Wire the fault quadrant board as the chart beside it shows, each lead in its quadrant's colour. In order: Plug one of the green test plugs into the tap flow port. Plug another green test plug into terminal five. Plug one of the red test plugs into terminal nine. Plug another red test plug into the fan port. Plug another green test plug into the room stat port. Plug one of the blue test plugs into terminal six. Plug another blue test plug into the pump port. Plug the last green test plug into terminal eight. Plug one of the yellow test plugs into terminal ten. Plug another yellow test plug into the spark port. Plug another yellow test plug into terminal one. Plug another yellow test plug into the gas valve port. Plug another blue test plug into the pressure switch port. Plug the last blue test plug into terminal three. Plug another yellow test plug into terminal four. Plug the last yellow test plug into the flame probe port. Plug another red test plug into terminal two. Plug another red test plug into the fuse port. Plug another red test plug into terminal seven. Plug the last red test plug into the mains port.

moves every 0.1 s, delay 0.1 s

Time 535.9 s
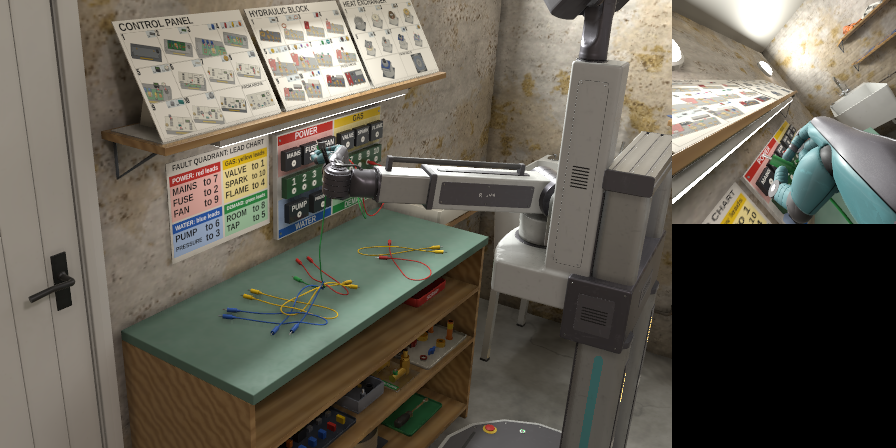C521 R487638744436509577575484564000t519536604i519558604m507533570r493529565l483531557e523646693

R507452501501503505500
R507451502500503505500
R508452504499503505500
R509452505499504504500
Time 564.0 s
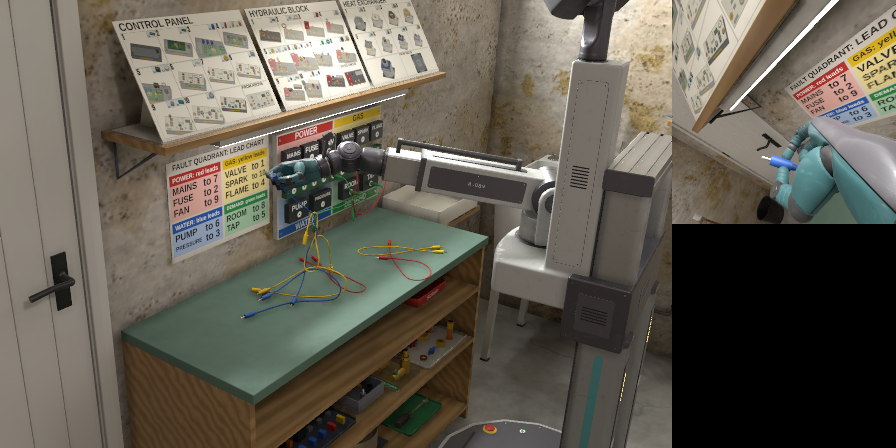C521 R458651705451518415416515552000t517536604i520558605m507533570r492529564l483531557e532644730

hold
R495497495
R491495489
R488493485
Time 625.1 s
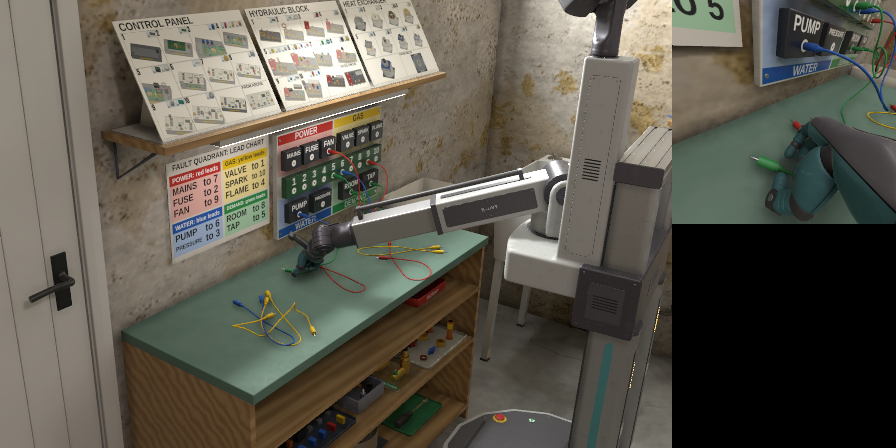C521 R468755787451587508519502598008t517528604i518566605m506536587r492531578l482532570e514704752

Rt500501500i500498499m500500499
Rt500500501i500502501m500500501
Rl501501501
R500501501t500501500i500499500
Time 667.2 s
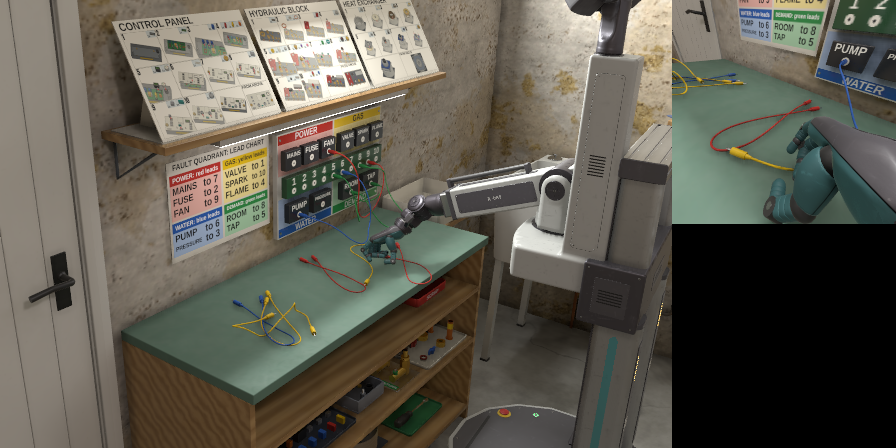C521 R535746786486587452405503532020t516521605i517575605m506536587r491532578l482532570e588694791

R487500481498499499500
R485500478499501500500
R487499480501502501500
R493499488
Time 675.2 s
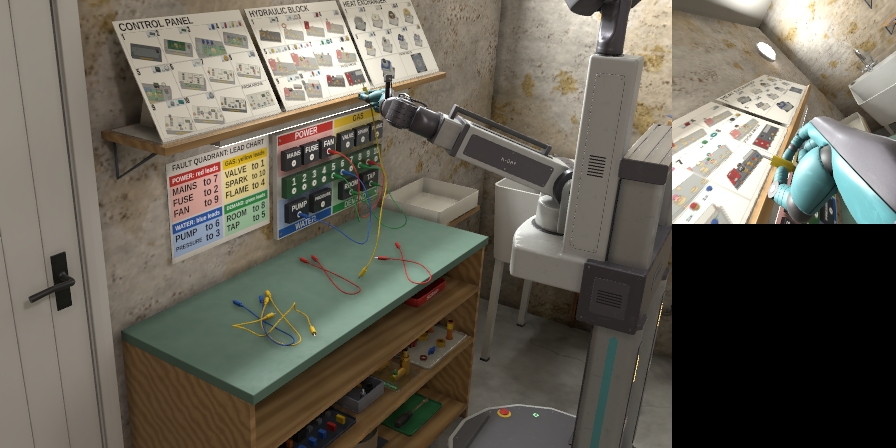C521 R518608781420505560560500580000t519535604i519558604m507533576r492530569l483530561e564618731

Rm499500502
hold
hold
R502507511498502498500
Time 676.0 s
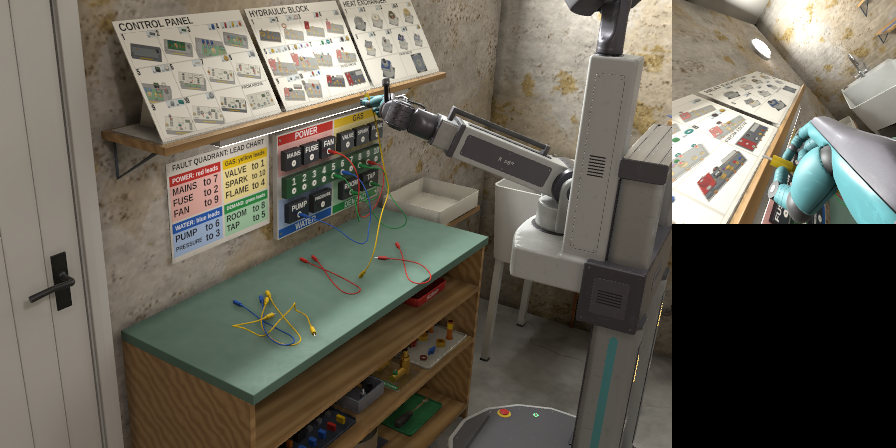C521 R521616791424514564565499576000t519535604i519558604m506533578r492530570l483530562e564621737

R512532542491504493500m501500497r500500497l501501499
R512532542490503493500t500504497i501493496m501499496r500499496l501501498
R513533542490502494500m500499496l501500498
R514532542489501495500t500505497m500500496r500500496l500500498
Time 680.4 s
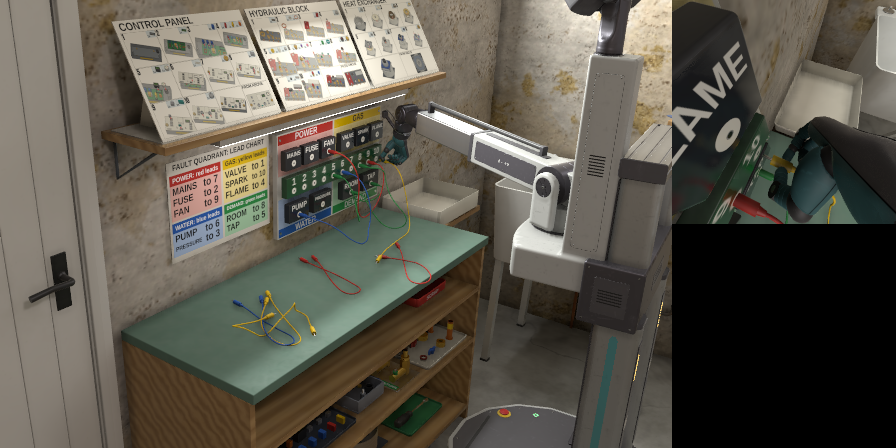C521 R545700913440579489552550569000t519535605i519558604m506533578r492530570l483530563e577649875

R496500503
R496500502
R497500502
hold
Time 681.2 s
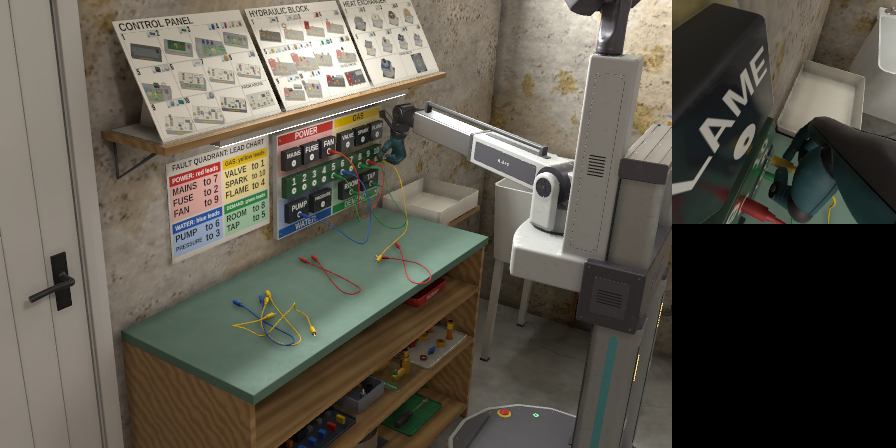C521 R544700914440579489552550569000t518535605i519558604m506533578r492530570l483531562e575649877

R496498503i503488492m501500496r500500496l501500498
R494499504t501512493i502487491m501499496l501500497
R492499504t502513492i502485490m500499496r499499496
R491500504t502515490i503484489m500499497r499500496l500500498
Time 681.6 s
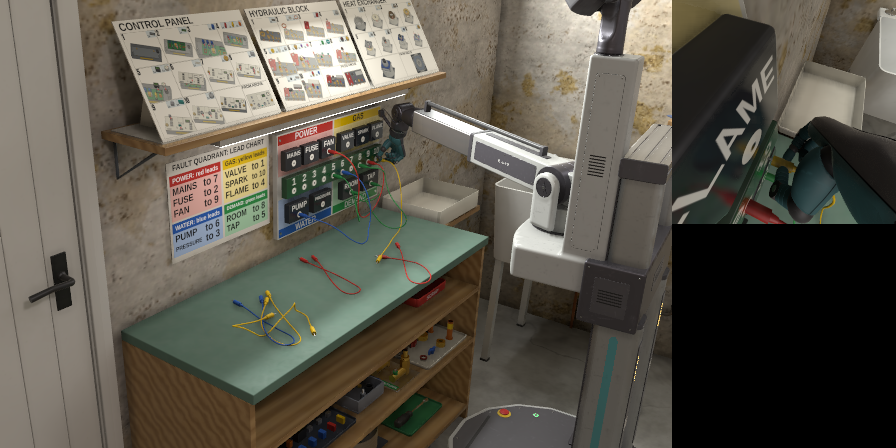C521 R543700915440579489553550569000t518536604i519557603m507533573r492529567l483531559e574649878

R491500504t503517489i504483488
R491501504t503517488m500500498r500500497
R490500504t504517488
Rl501500500
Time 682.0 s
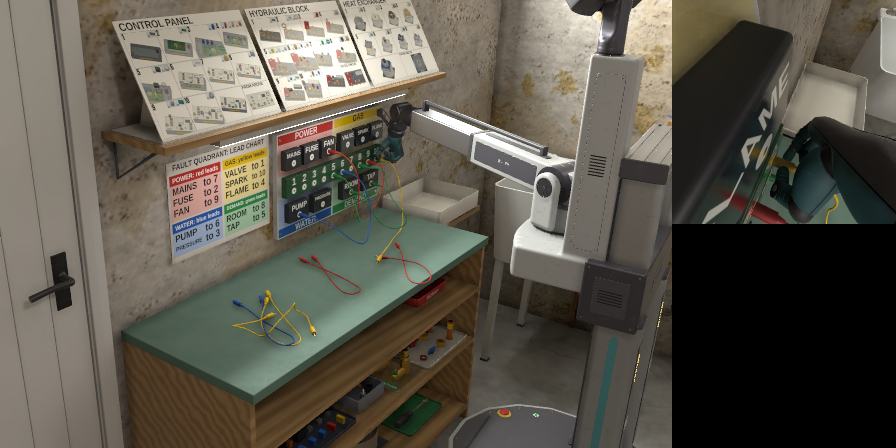C521 R541700916440579489553550569000t517536604i519557603m507532571r492529564l482531557e572649879

hold
hold
R497500500t502514492i503486490
R499500498t501506497i501494497r500500499
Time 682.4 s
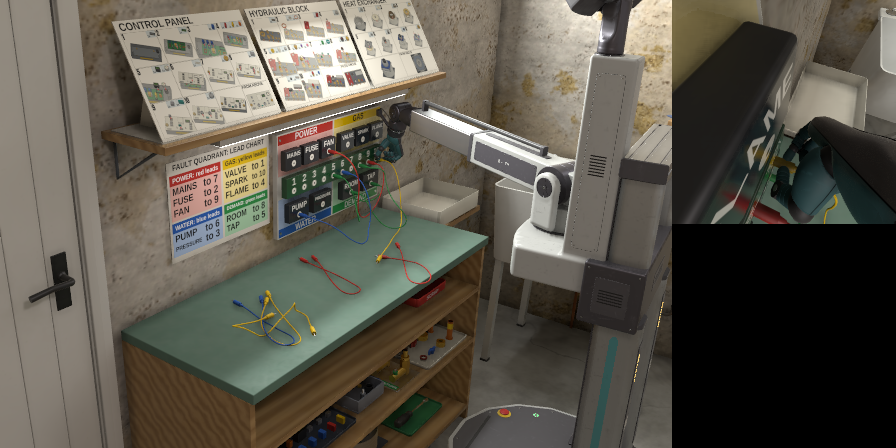C521 R541700916440579489553550569000t517537604i519557603m507532570r492529564l483531557e572649879

R499500498t500500499i500501500r500500501l500500501
Rt500499499r499500500l500500501
Rr499500500l500501500
Rt500499500i500499500r500500499l500500499
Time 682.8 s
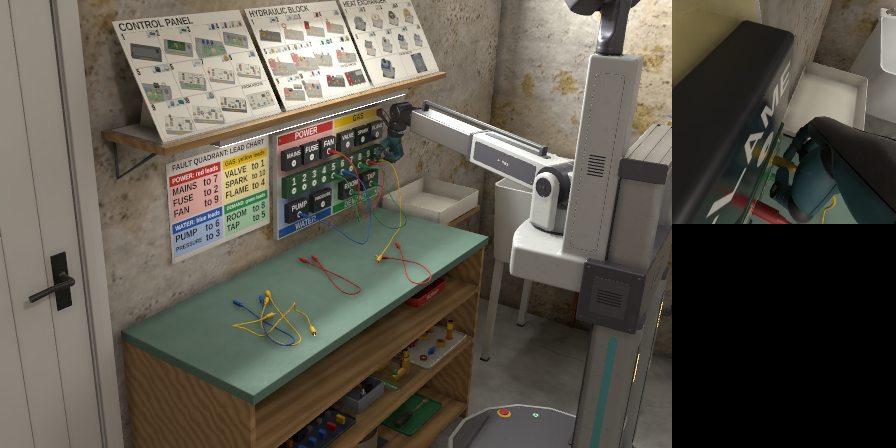C521 R541700916440579489552550569000t517535604i519560603m507532570r492529564l482531557e572649879

Rt500497501i500501500
Rt499493500i499506501m500500503r500500503l500500502
Rt500493500i499507501m500499507r500499506l501499506
Rt500497499i499507501m500502508r499501509l501501510
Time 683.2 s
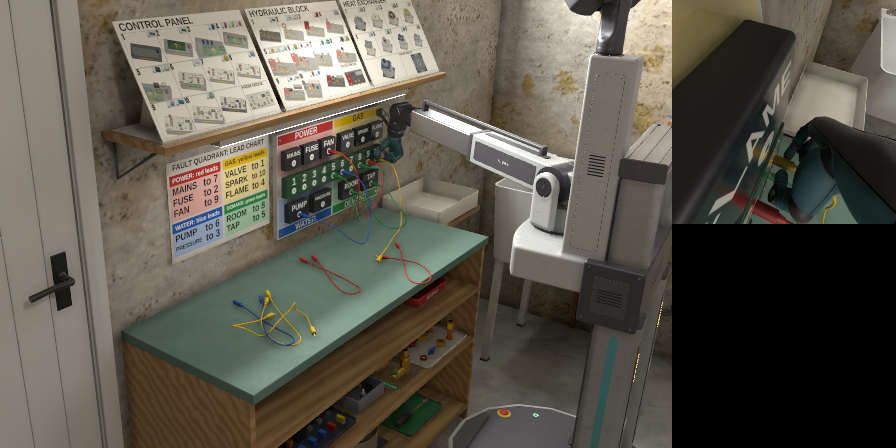C521 R541700916440579489552550569002t517531605i518563604m507532572r492529565l482531558e572649879

R501499500i499502501m500502509l500501505
R504495501t500497500i499503501m499503509l500502508
R508491500t499494501i499505500m500501503r500501503
R515489497t499492502i499507500m500501503r500501503
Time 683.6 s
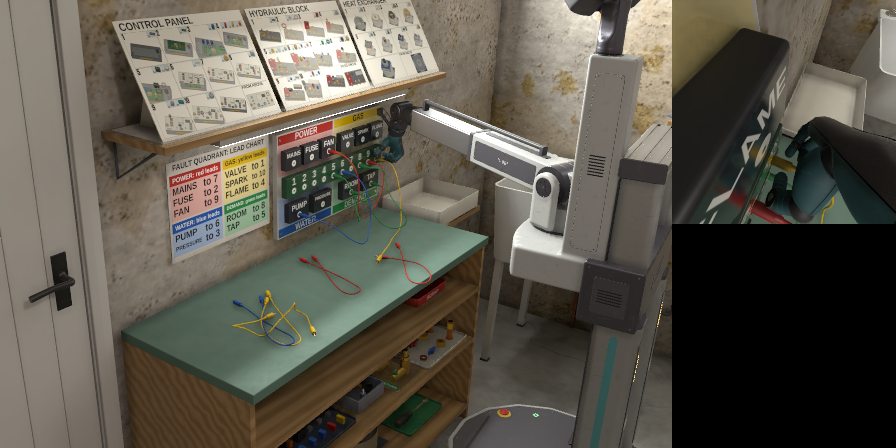C521 R542698916440579489552550569009t517527604i517569605m507534583r491530574l482531566e573648879

R521488491500498500500t499495501m500501503r500501503
R525489485501496500500l500501502
R524492479503492501500m499501503
R520496473505488502500
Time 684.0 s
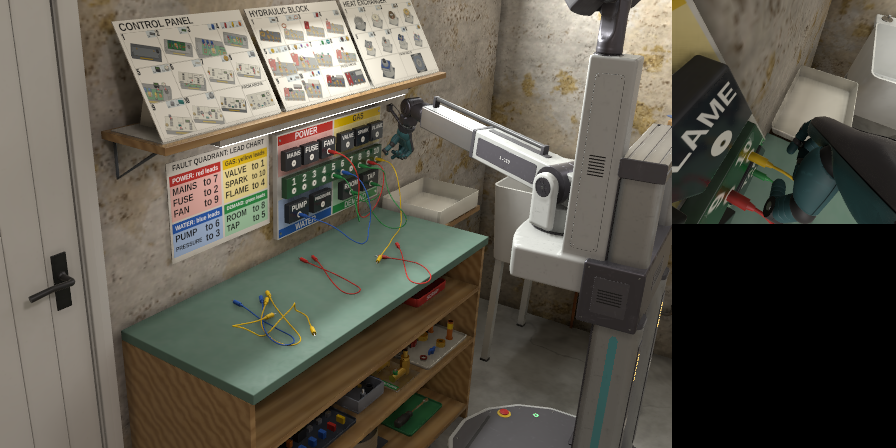C521 R551694911440579487549549572019t516521605i517575605m507535586r491531578l482532570e581644875

R517500468505484503500m500501501
R514504465506483503500
R510507463506482503500
R507509462506482502500
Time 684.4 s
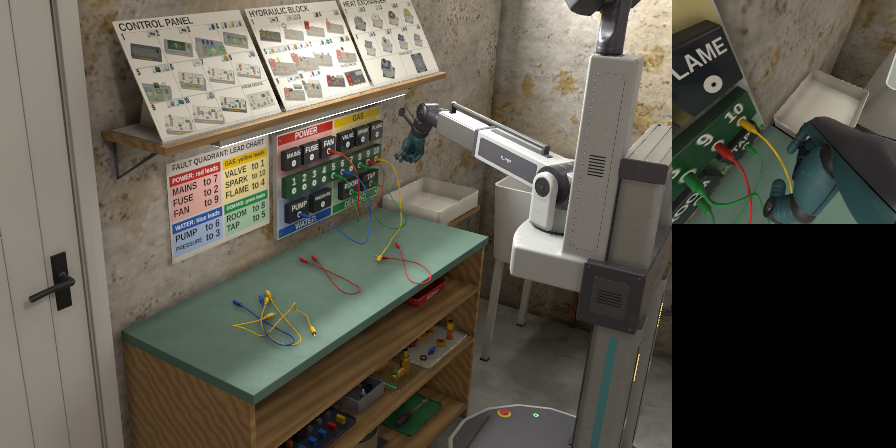C521 R558694897440578481530544585020t516521605i517575605m506536587r491531578l482532570e593646861

R505511462505482502500
R503513463505482502500
R501514464505482503500
R500515464505482503500
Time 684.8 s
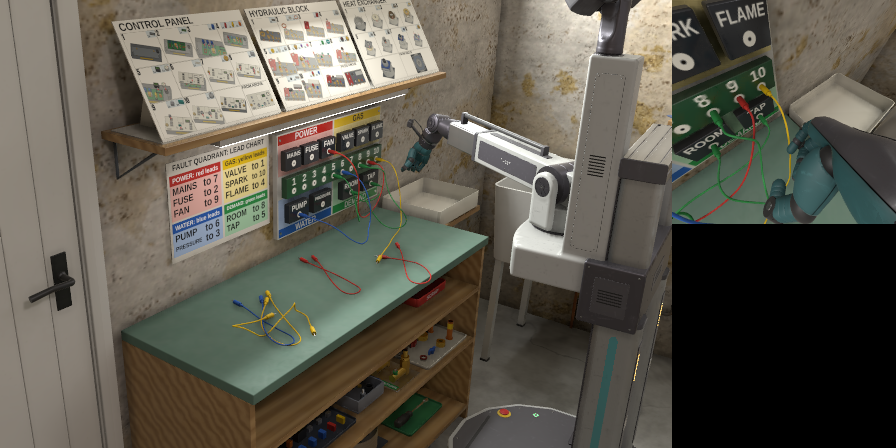C521 R560699880445578472504536593020t516521605i517575605m506536587r491531578l482532570e601652847

R498517464505482502500
R497518464505482502500
R496518465505482502500
R496519467505482502500
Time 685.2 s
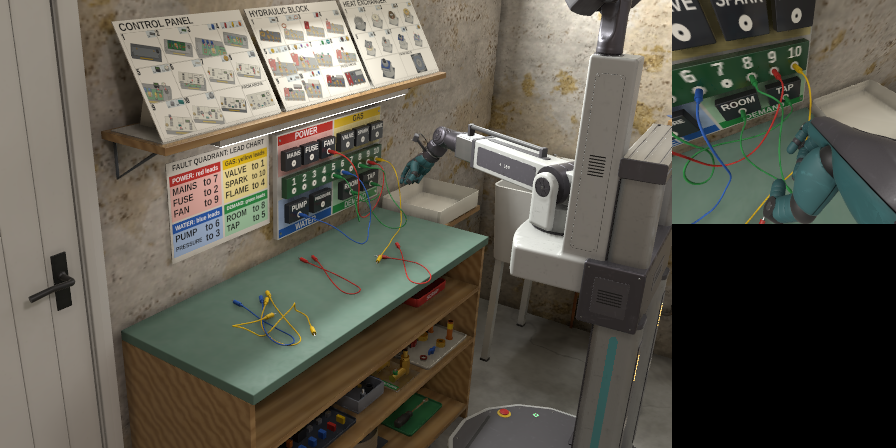C521 R560706865450579465479528593020t516521605i517575605m506536587r491531578l482532570e605659836

R495521468504482502500
R494521469504482502500
R492522469504482502500
R491522470504482502500
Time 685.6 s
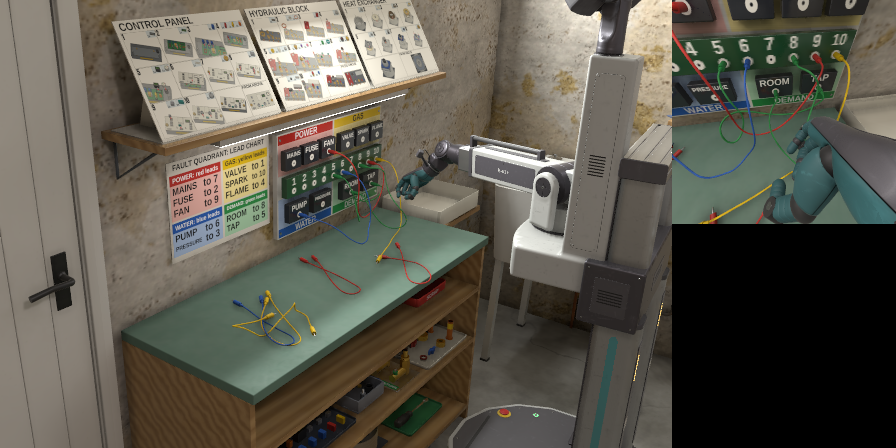C521 R558715850458581458454521586020t516521605i517575605m506536587r491531578l482532570e607667828

R491523472504482502500
R490524473505481502500
R488524474504481502500
R487525475504482502500
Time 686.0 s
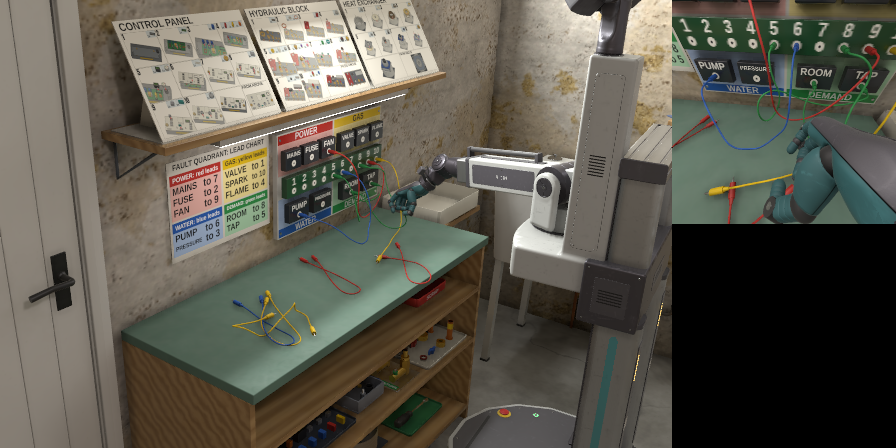C521 R554725838468583454432513572020t516521605i517575605m506536587r491531578l482532570e605676823

R486526477504482502500
R484526478504482502500
R482526480504482502500
R480527481503482502500
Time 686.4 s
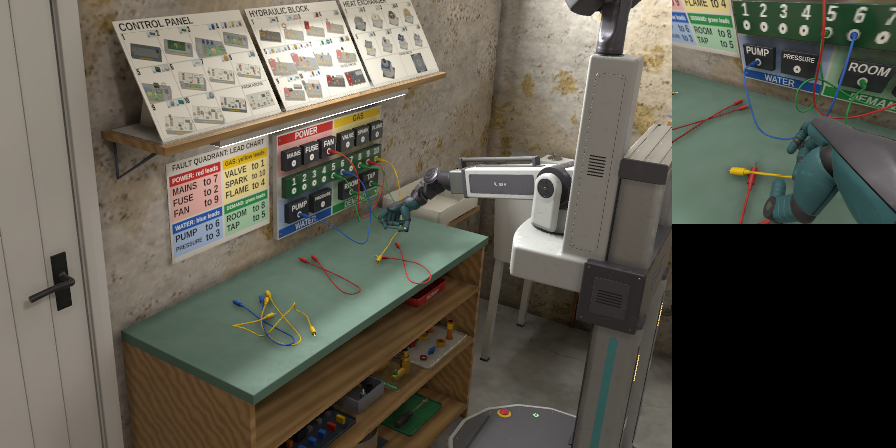C521 R548736828478585452415507552020t516521605i517575605m506536587r491531578l482532570e600685821

R481524484503484502500
R484519488502488502500
R489512493501492501500
hold
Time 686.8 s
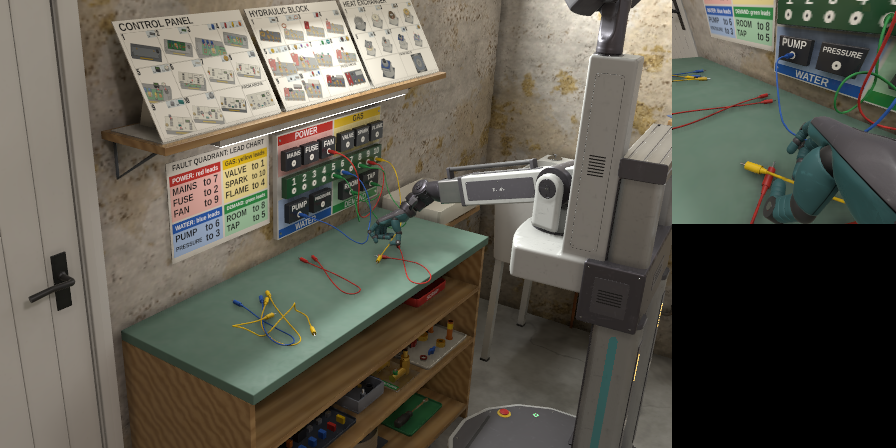C521 R541745821486587452406503533020t516521605i517575605m506536587r491531578l482532570e591694821

R499501500
hold
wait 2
R499500501
hold
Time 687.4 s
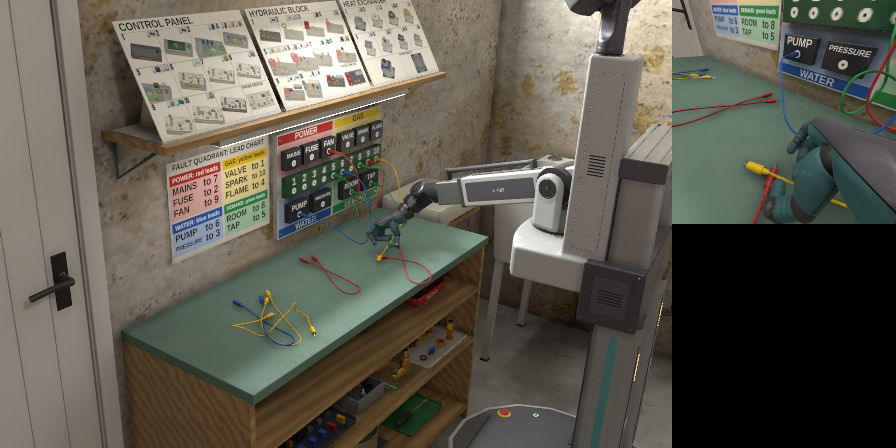C521 R540746821487587452405503531020t516521605i517575605m506536587r491531578l482532570e590695821

hold
R500500501
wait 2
R497507493t500501499i500499500
R495515486500499500500t501504499i501495500
R494518482t501505499
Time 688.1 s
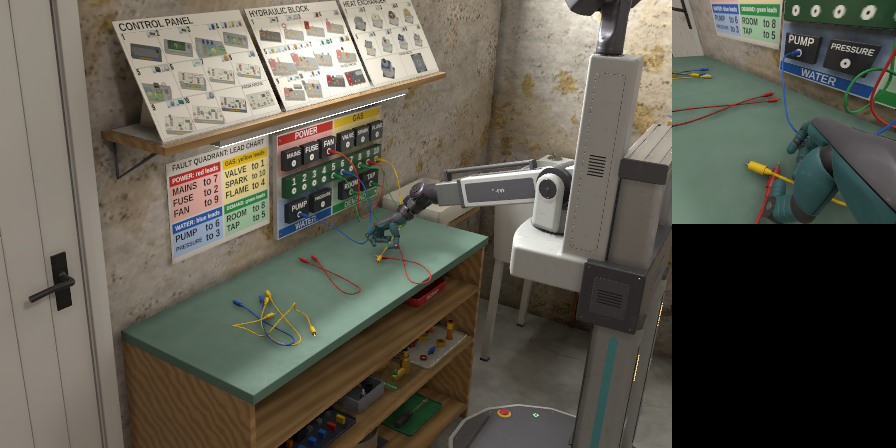C521 R540748819487587452405503531019t516521605i517574605m506536587r491531578l482532570e589696821

R494517482i501495500
R496513486i500495500
R497511490t500502500i500495500
R498509495t500502500i500495500
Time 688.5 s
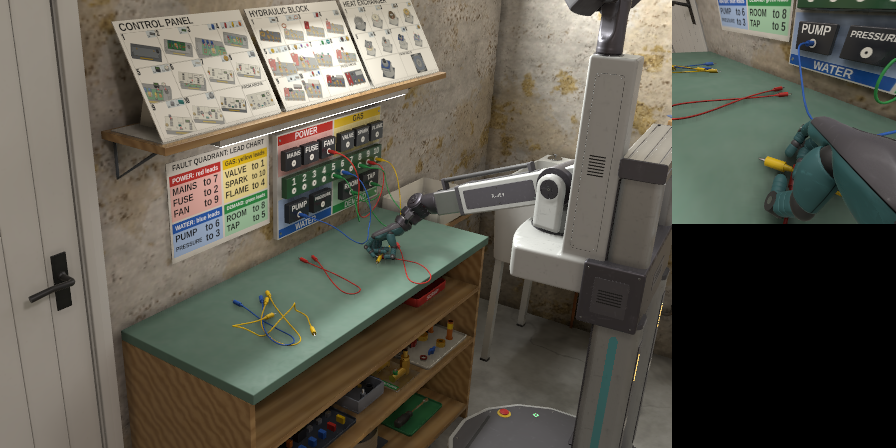C521 R538754812487587452405503531011t517526604i518568605m506536587r491531578l482532570e588702815

R499508499t501503500i501495499
R500508500t501503500i501495499
R500508500t500503500i501495499
R501507500499500500500t500504500i501495499
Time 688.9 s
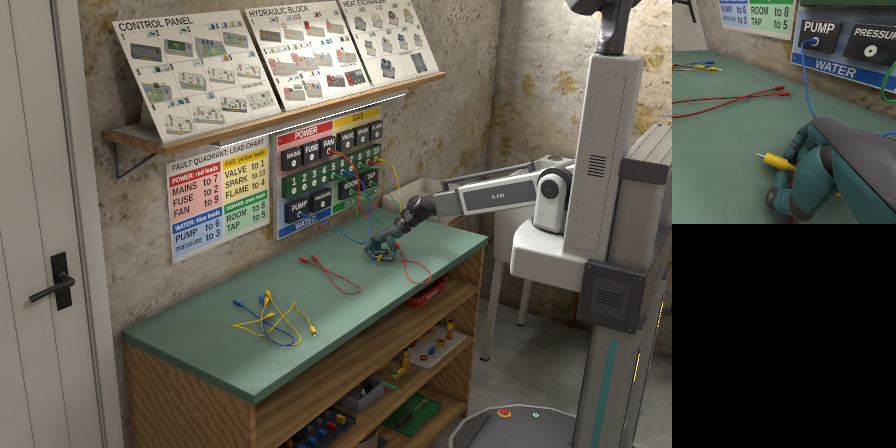C521 R537756812487587453405502531004t518529604i519562605m507535581r491531578l482532570e587703814

Rt500504500i501495499
R501506499t500504500i501495499
R501505499t500504500i500495499
Rt500504500i500495499
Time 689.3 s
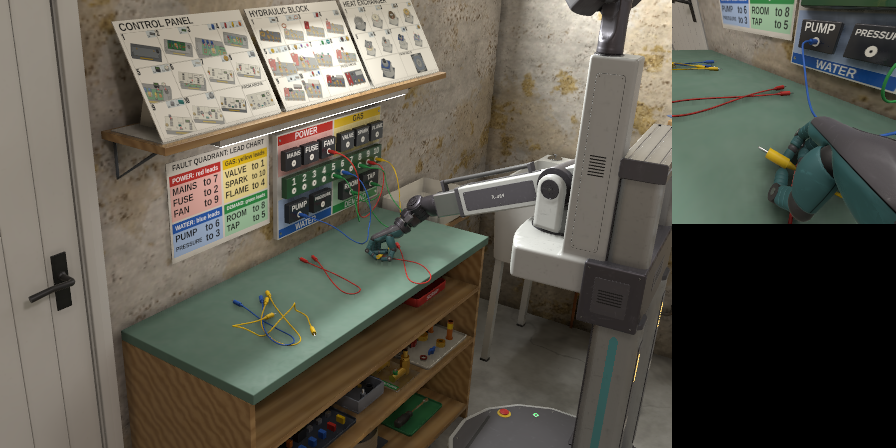C521 R537756812487587453405502530000t518534605i520556603m507535581r491531578l482532570e587703814

Rt500504499i501495498
Ri500498499
Rt501507496i502494496m500500504r500500498l501500499
Rt502514491i503488491m500499500r500499496l501499496
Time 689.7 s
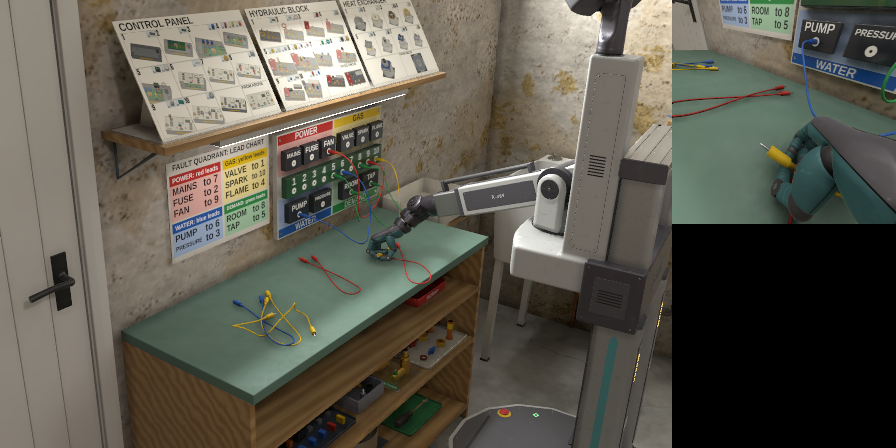C521 R537756812487587453405502531000t518538604i520551602m507535581r491531578l482532570e587703814

Rt503518487i504485486m500498496r500499496l502499496
Rt503518488i504486487m500499496r500499496l502499496
Rm500499496r500499496l502500496
R500502501i504485487m500499496r500499496l501499496
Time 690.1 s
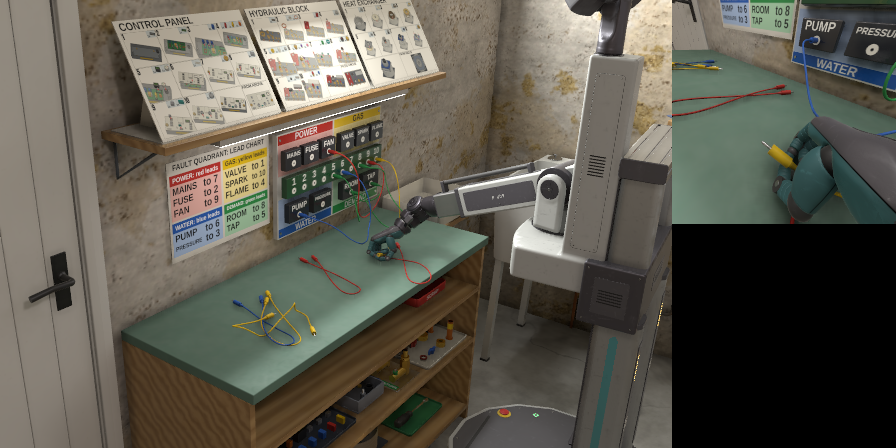C521 R537756811487587453405502530000t518541602i520549601m507534576r492530574l483531565e587704814

Rm500499496r500499496l501499496
Rm500499496r500499496l500499496
Rr500499496
Rr500499496l500500498
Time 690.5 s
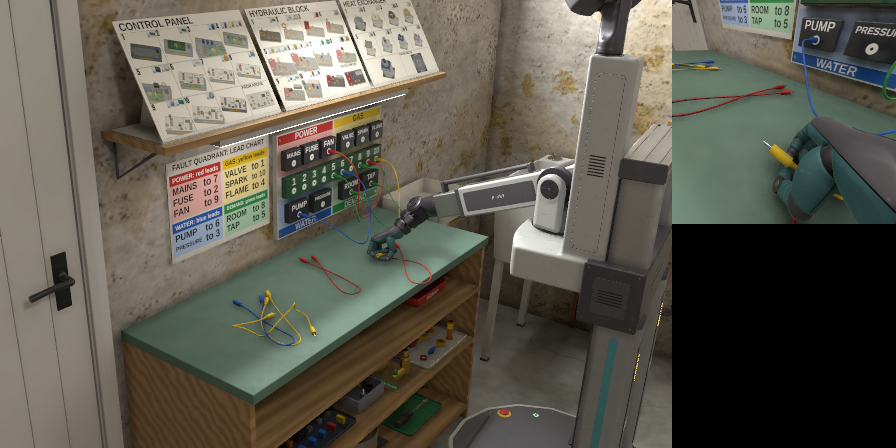C521 R537756811487587452405503531000t518541602i520549601m507533571r492529569l483530560e587704814

Rr500500496l501501498
Rr500500496
hold
Rr500500497
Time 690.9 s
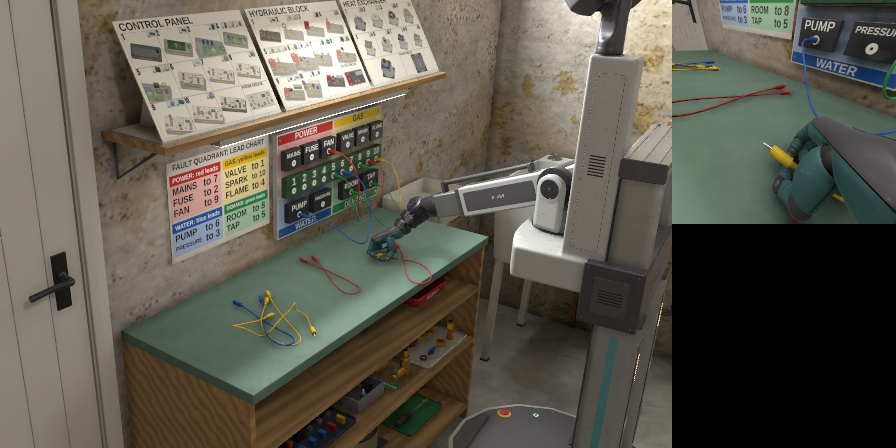C521 R537756811487587452405503531000t518541602i520549601m507533570r492528566l484531557e587704814

hold
hold
hold
R500501501t502516489i503486488l500500501
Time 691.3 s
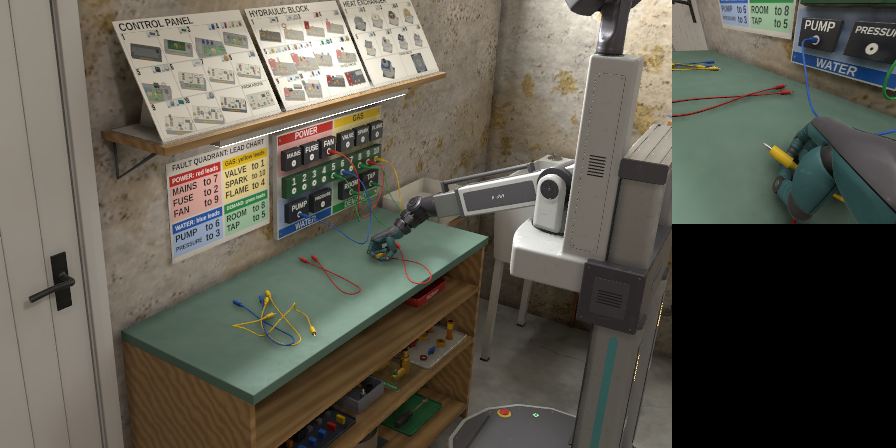C521 R537756811487587452405503531000t518541602i520549601m507533570r492528565l484531556e587704814

R500499501t501509496i501494494m500500504r500500502l500500504
Rt500497500i499508501m500500509r499502509l500499508
R500499501t500491501i498516504m499502513l499501509
R500498501t500490502i497515504m499503512l499501507
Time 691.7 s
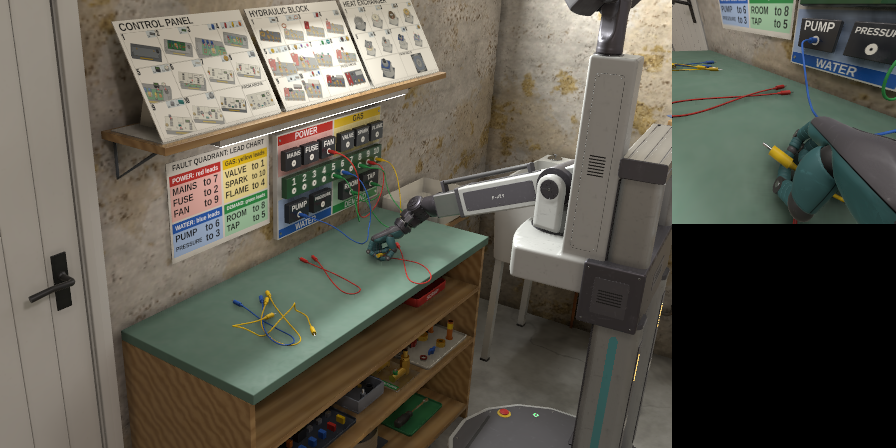C521 R537756811487587452405503531000t517540603i520553601m507533576r492529571l483530562e587704814

R500497500t500490503m499504510r500501503
R500497500t500494501m499505508r500501503l500501502
Rt500498499m500504506r500501504l500501502
R499499501t500500499m500503505r500501504l500501504
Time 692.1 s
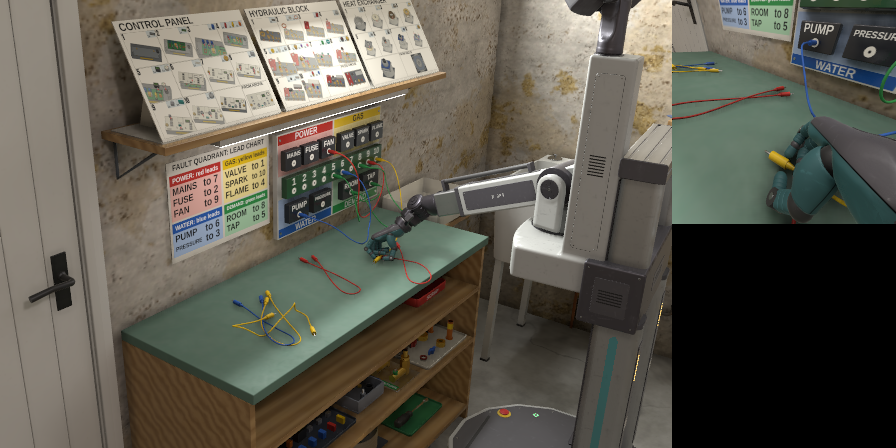C521 R538755811487587452405503531007t517529605i518566605m506537587r491531576l482532567e588702814

hold
Rl500500503
Rm500500501
hold
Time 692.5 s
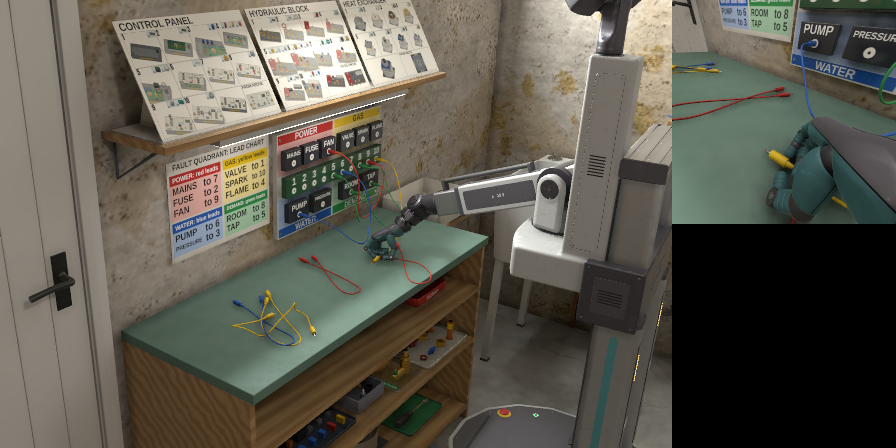C521 R537754811487587452405503531008t517529604i518566605m506538590r492532579l482532570e587702814

Rm499500500
Rt500501500m500499499
R499501499500505500500t500504500i501496500m500499498r500500499
R497502498500513500500t500505500m500499498
R498501498500512500500i501495499
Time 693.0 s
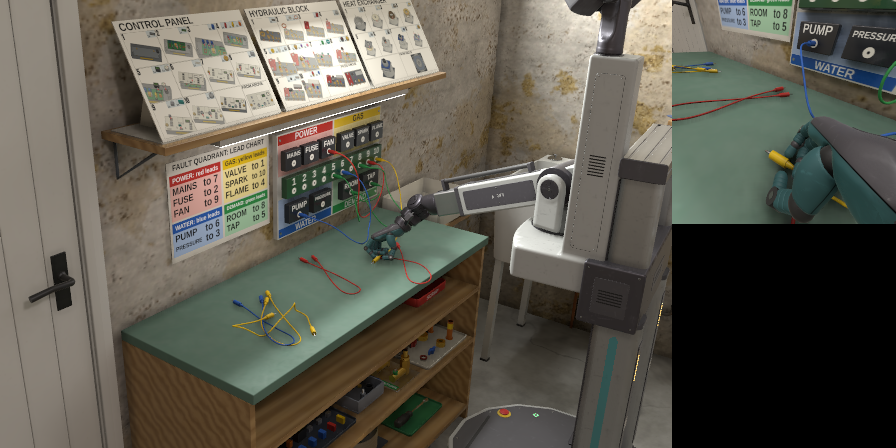C521 R537754811486587452406503533006t517530604i518565605m506537588r492532579l482532571e588702813

R499501499500506501500i500495499
R499501500t500502500i500495499
Ri500498500
Rt500503497i501495497m500500499r500499499l501500499
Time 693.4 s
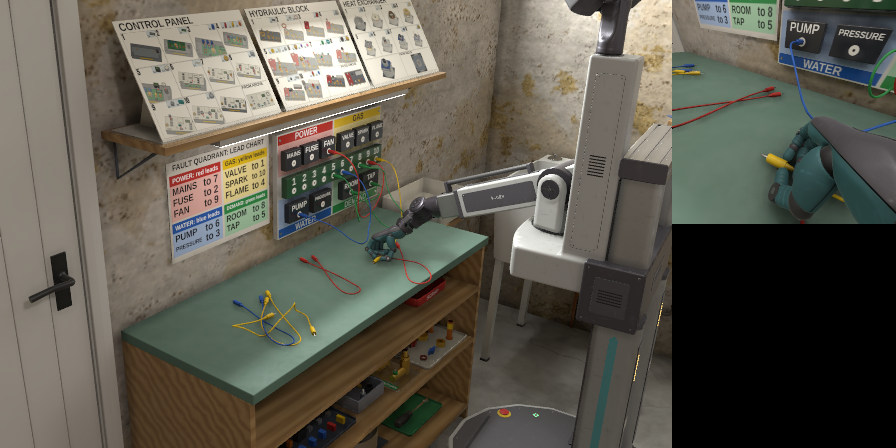C521 R537755811480587454410502544000t517534604i519560604m506536587r492532578l482532571e589702809

Rt502511493i503488492m500498496r500499496l501499497
Rt502518489i504482487l502499496
Rt502518490m500498496r500499496l502499496
Rt502519489i504483488m501498496r500499496l502499496
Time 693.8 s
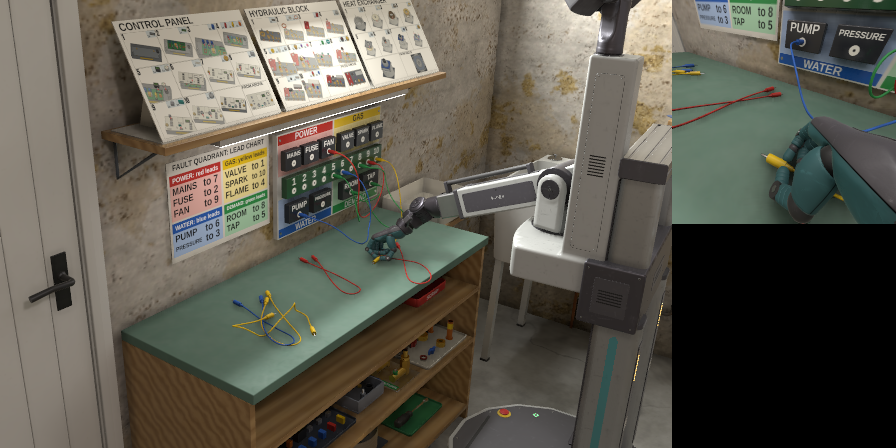C521 R536755811480587454410502543000t518536603i519557603m506535584r492531576l482531568e589702808

Rt503519488m501498496r500499496l501499496
Rt503519487m500499496r500499496l501499496
Rt503519487i504483487m500499496r500499496l501500496
Rm500499496r500499496
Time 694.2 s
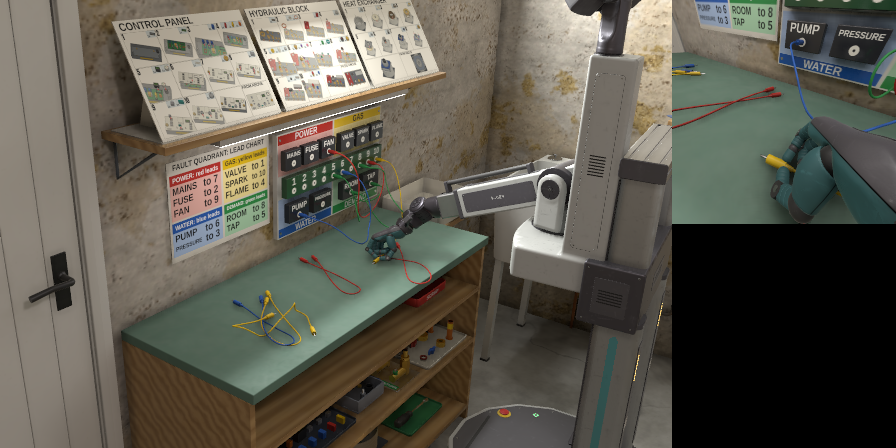C521 R536754811480587454410502543000t517536604i519557603m507533579r492530572l484530563e589702809

R499502500500500499500t503519487m500499496r500499496l500500498
Rm500499496r500499496l500500498
hold
Rm500500497r500500496l500501499
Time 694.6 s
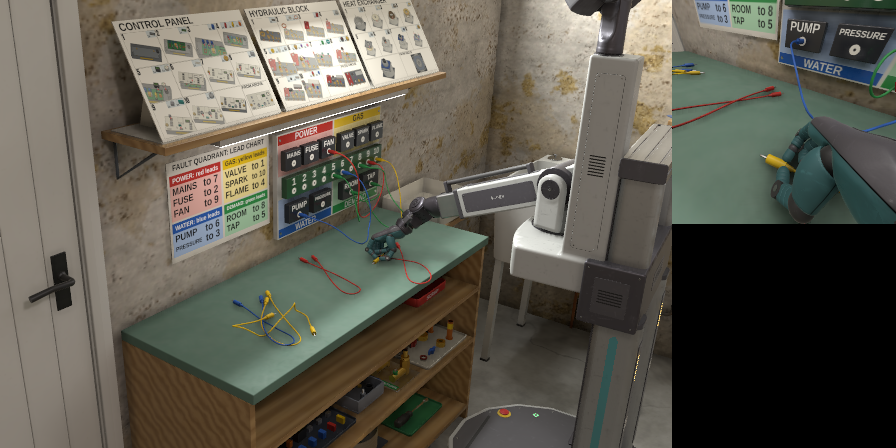C521 R536755811480587454410502543000t517537604i519557603m507532574r492529568l483530559e589702808

hold
hold
R500497500t503517488i504484488m500501498r500500497l501500500
R501494499t502514491i503486491
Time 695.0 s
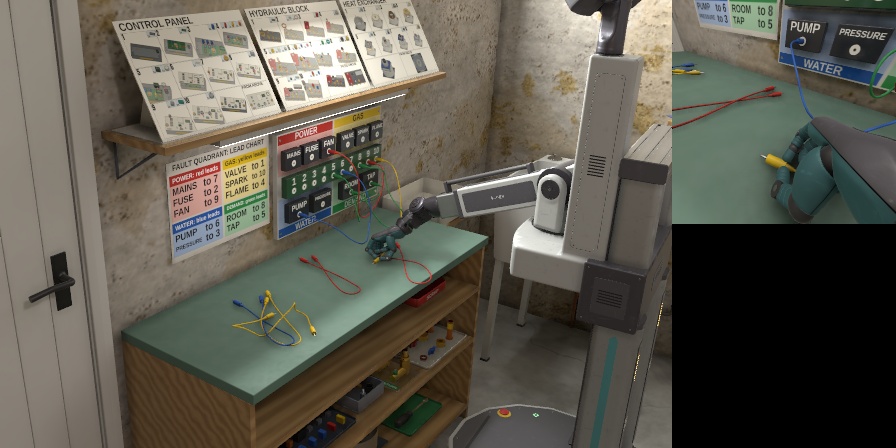C521 R536755811480587454410502543000t517537604i519557603m507532572r492529565l483531557e589702808

R508494495t502512492i502488492
R515497491t502510494i502490494
R521502488t502509494
R522506487t502508495i500491495
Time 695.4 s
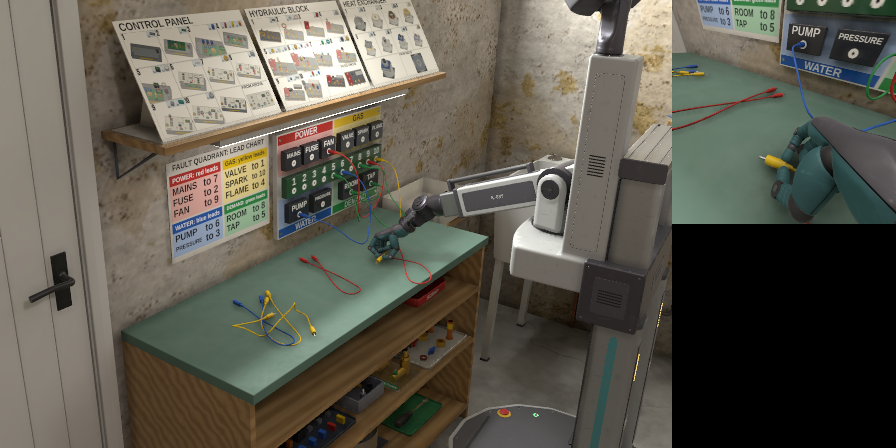C521 R540753808480587454410502544000t517537604i521557604m507533570r492528564l483531556e592700806

R514508492499500500500i499492495
R505508498t501507495
R500508500t501507496
R498505501i499493496
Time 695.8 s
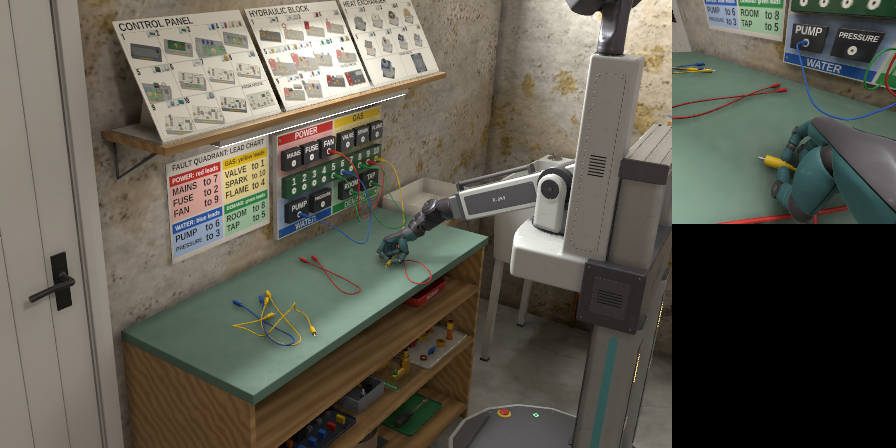C521 R546755805480587455410502544000t517537604i521557604m507533570r492528564l483531556e598701802

hold
Rt501506496
Rl500500501
Rt501504497i501495497m500500502r499501501l500500502
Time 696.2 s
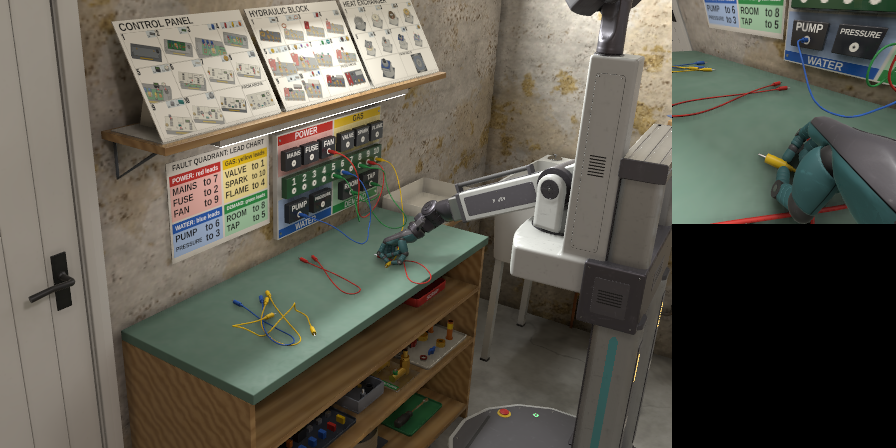C521 R546755805480587454410502544000t517537604i519557604m507533570r493528564l483531556e598702803

Rt501499499i500501499m500500503r499501506l500501508
Rt500494501i499507501m500501512r499502512l500500510
Rt500493500i499508501m500502510l500501508
Rt500493501i499507502m500502508r499502507
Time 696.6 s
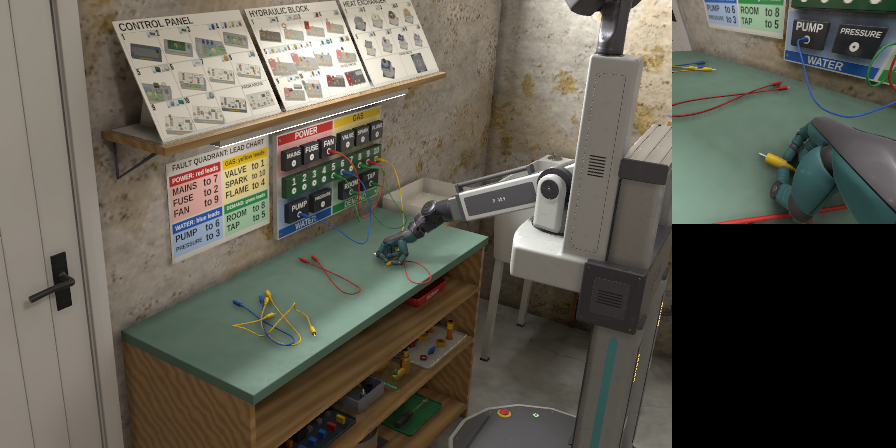C521 R546756805480587454410502543000t517535604i519560604m507532574r492529570l483531562e598702803

Rm499501504r500502505l500501502
Rt500499500i499504501m499502504r500502505l500501505
hold
Rm500501503
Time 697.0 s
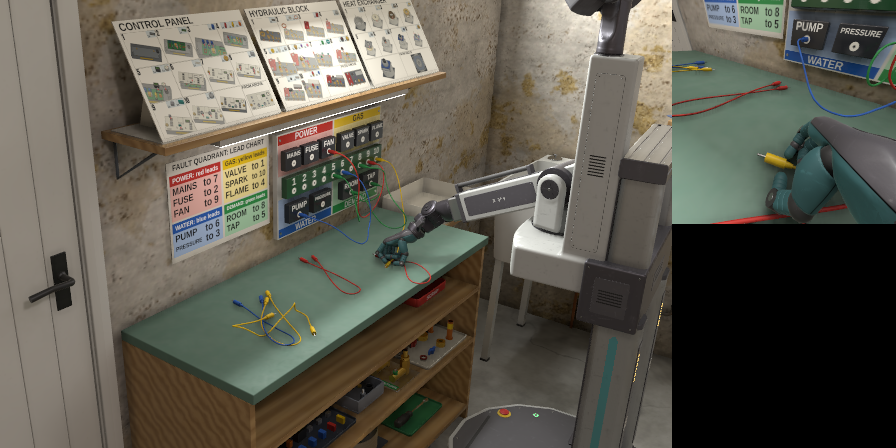C521 R546756805480587454410502544006t517528605i518565604m506534583r491532579l482532568e598702803

R499500501t500501500m500501503
R499499500i499503502
R498498500i499502502r500500499
R498499498
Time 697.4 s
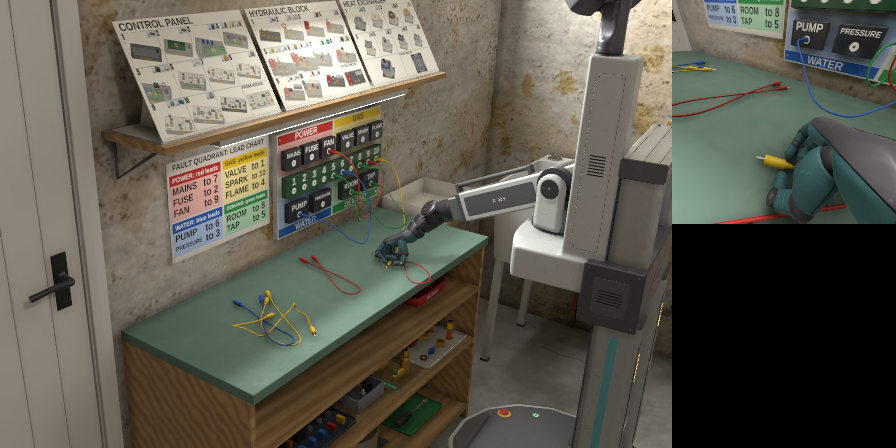C521 R546755804480587454410502544007t517529604i518567605m506536586r491532580l482532571e598702802

R498500497i500499500r500499498
R498501497i500498499
R498502499i500498499r500499498
R499502500
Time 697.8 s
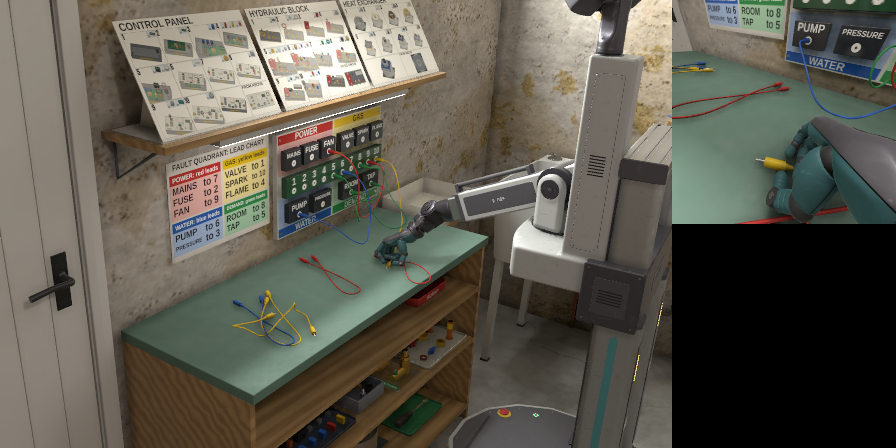C521 R545755803480587454410503544007t517530604i517568606m506536587r491532579l482532571e597702801

Ri500499500
Ri500499500
Rr500500498
Ri500499500
